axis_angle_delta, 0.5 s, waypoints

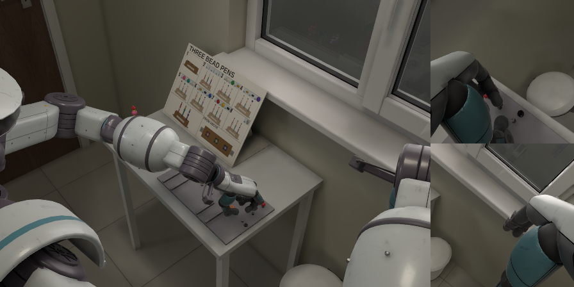R 594 -583 1175, -1 0 -100, 100 0 -1, 119, tips 21 -14 152, 30 130 154, 6 130 155. L 693 -157 772, 4 -3 -100, -82 58 -5, 6, tips 24 -39 133, 26 -78 136, 9 -54 93. Base. Camera -16 -640 1823, 57 47 -67, 64 -77 0

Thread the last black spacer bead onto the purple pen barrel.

right position: 0.0 0.1 0.0; rotation: 0.01 -1.00 -0.07 0.5
left position: -0.3 -1.7 -0.6; rotation: -0.60 -0.80 0.03 0.4; gripper: 0.7; thumb: 0.0 0.0 0.1; index: 0.0 0.0 0.0; middle: 0.0 0.0 0.0
base: 0.0 0.0 0.0
